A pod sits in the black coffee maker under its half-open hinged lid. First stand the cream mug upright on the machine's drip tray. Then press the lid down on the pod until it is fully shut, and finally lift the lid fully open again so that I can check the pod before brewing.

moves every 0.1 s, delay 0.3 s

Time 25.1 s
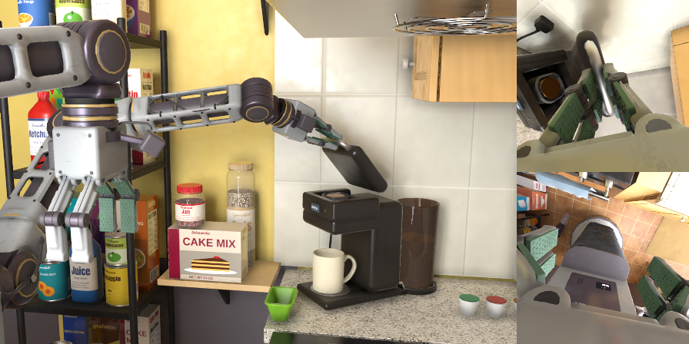C510 R451549406500600500483500401112e402511320 L545531563575541551538409518014e403527537

L523489511e537506484
L518491509501501500500e532507487
L513493506501501500500
L510494505
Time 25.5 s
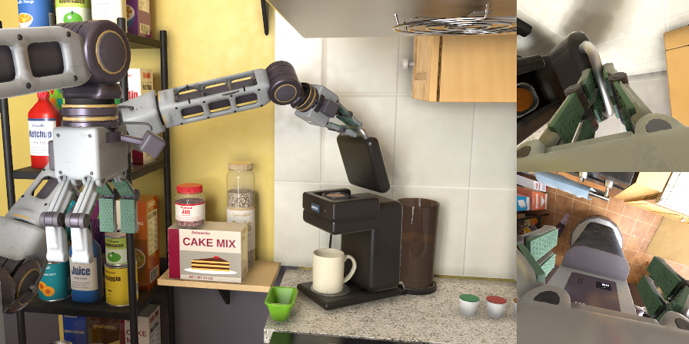C510 R451549406500600500483500401112e401511320 L558524569574545550542411520014e419526529

L505495502
L500495500501500500513
hold
hold
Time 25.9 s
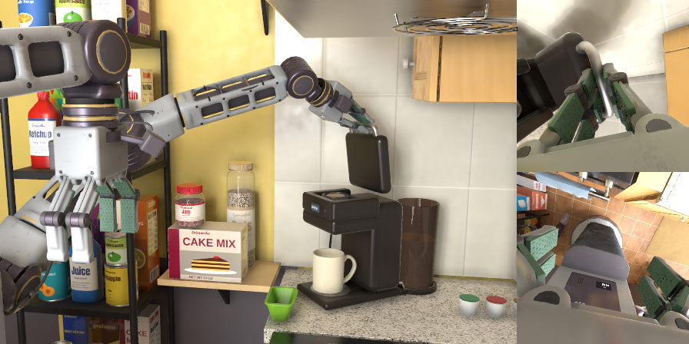C510 R451549406500600500483500401112e401511320 L566523573573547550543412520014e430529524

L498497498
hold
hold
hold
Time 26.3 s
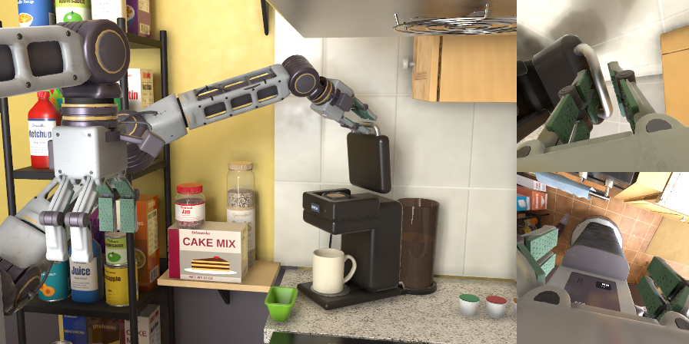C510 R451549406500600500483500401112e401511320 L566522573573547550543412520027e431529523

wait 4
L499498498
hold
L498499498
hold
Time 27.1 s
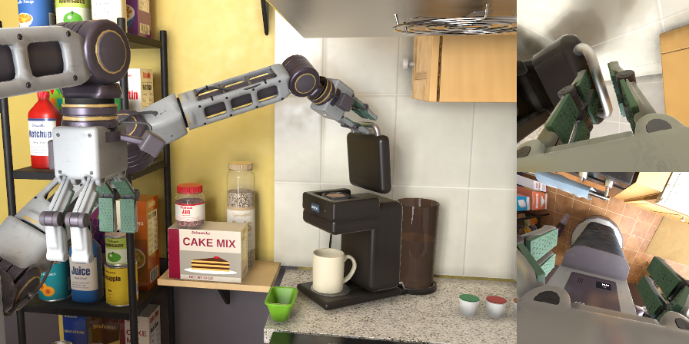C510 R451549406500600500483500401112e401511320 L566522573573547550543412520027e431529523

hold
L492495495
L485492490500500500540e487499509
L476489484500501500540
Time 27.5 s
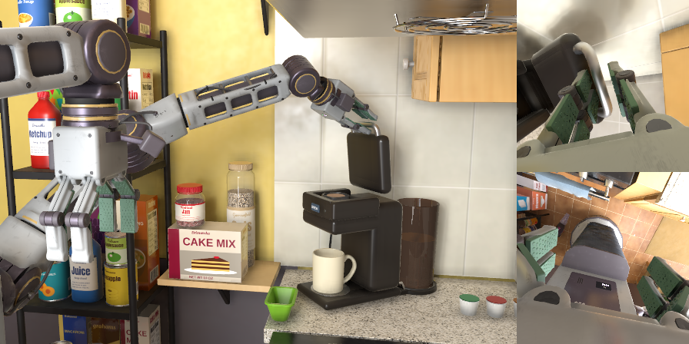C510 R451549406500600500483500401112e401511320 L566522573573547550543412520027e431529523

L470488480500500500540
L465488477500500500540
L464491475500500500540
L467493477500500500531
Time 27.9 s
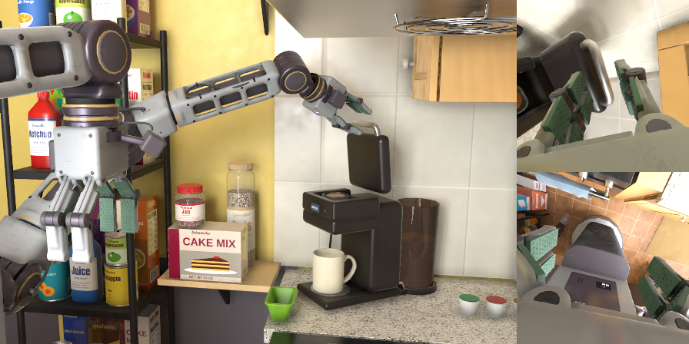C510 R451549406500600500483500401112e401511320 L560520568573546550543412519053e424528527

L472494481
L479495486
L486496490
L492498494
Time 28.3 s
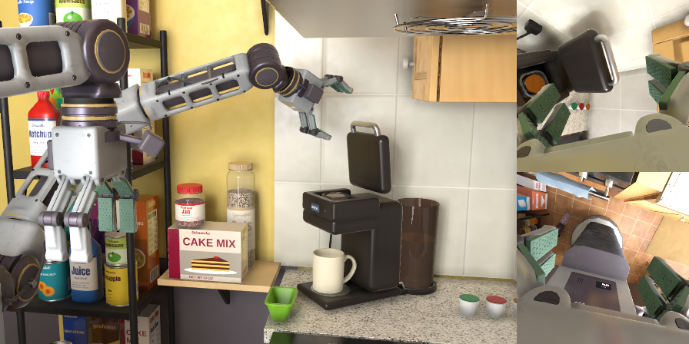C510 R451549406500600500483500401112e401511319 L545516559574545550542411519111e409524532

hold
hold
hold
hold
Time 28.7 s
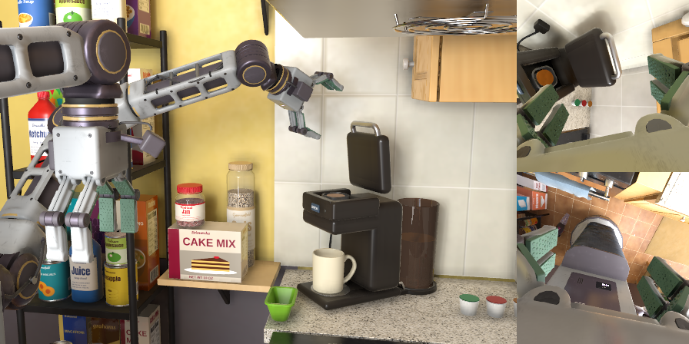C510 R451549406500600500483500401112e401511320 L540515555573546550543411519112e403524534

hold
hold
hold
hold
